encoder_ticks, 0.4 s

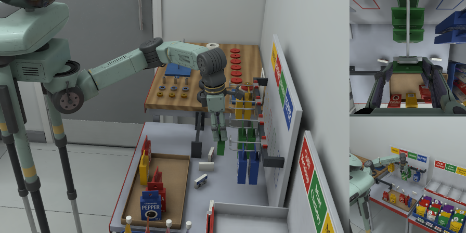R joints -37 105 76 89 82 98 -55, 785 -90 225, 16 0 -99, 1 -100 0, 63. Torso joints 614. Base. Camera 767 -1146 918, -11 85 -52, 99 12 0
1629,3245,2917,3065,2986,3164,1421,63,614,0,0,2048

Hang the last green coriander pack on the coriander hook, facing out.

1641,3246,2922,3039,2991,3163,1436,59,614,0,0,2048
